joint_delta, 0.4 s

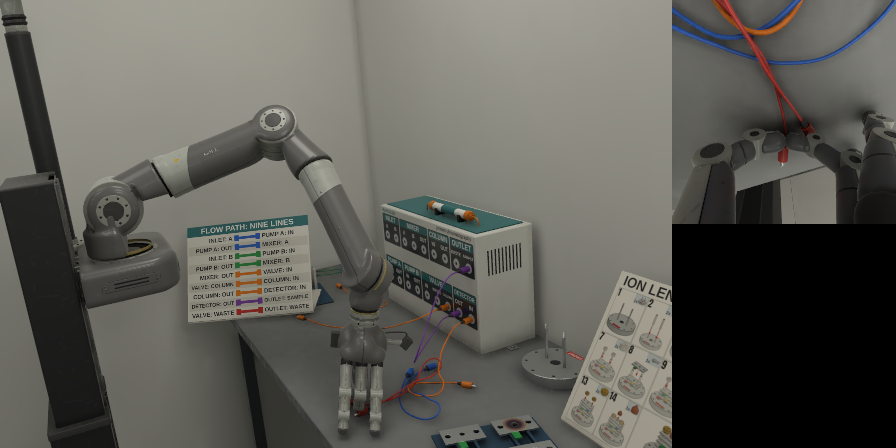R joints 6 69 -42 98 38 52 27, 438 -341 8, -19 -1 -98, -40 -91 9, 0, tips 0 -10 157, 30 107 171, 0 11 159, -30 102 173. Torso joints 960. Base. Camera 2 -1414 689, 36 90 -25, 91 -40 -11

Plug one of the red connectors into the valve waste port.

R485448503547482492423501t500505497i500493504m500490495r500499501 B500500500
